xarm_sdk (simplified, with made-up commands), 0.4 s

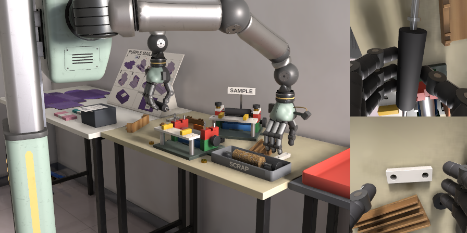R 669 -237 49, 0 0 -100, -95 -33 0, 82, tips 0 -51 145, 23 49 146, 0 49 147, -23 49 147. L 385 155 136, 0 0 -100, 100 8 0, 23, tips 0 21 144, 23 -19 147, 0 -20 146, -23 -20 146. Base. Camera -175 -1300 485, 38 89 -25, 92 -40 -1
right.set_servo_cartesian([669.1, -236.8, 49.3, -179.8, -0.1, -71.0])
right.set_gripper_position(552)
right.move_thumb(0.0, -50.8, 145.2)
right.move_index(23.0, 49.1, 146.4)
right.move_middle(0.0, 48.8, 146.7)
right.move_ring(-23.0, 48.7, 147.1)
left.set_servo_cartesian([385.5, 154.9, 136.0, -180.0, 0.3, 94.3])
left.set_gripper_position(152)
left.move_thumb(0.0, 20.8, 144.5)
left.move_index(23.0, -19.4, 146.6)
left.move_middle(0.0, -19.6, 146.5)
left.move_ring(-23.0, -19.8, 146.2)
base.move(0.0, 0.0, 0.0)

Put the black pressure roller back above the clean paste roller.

right.set_servo_cartesian([669.6, -237.2, 48.8, -179.9, -0.1, -71.0])
right.set_gripper_position(556)
right.move_thumb(0.0, -51.2, 145.1)
right.move_index(23.0, 49.5, 146.4)
right.move_middle(0.0, 49.1, 146.7)
right.move_ring(-23.0, 49.1, 147.1)
left.set_servo_cartesian([426.3, 69.8, 157.1, -179.8, -0.1, 103.0])
left.set_gripper_position(51)
left.move_thumb(0.0, -0.8, 135.5)
left.move_index(23.0, -8.3, 142.7)
left.move_middle(0.0, -6.9, 142.3)
left.move_ring(-23.0, -7.7, 142.1)
base.move(-0.1, 0.0, 0.0)
